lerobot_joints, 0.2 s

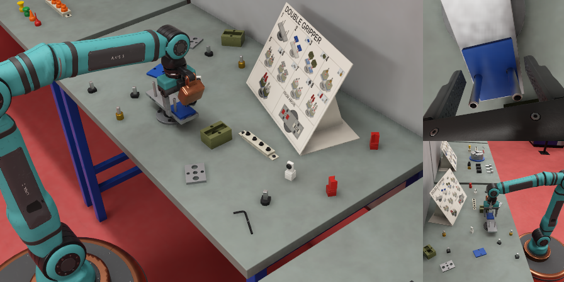R joints -3 -9 113 0 76 93, 557 26 65, 0 0 -100, 100 0 0, 76. Base. Camera -164 -1333 1119, 41 67 -62, 82 -57 -8
{"j1.pos": -2.9, "j2.pos": -9.1, "j3.pos": 112.6, "j4.pos": 0.0, "j5.pos": 76.3, "j6.pos": 93.2, "grip.pos": 69, "forward.pos": 0.0, "left.pos": 0.0, "turn_left.pos": 0.0}

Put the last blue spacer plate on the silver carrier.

{"j1.pos": -3.0, "j2.pos": -9.3, "j3.pos": 110.6, "j4.pos": 0.0, "j5.pos": 78.6, "j6.pos": 93.2, "grip.pos": 69, "forward.pos": 0.1, "left.pos": 0.2, "turn_left.pos": 0.0}
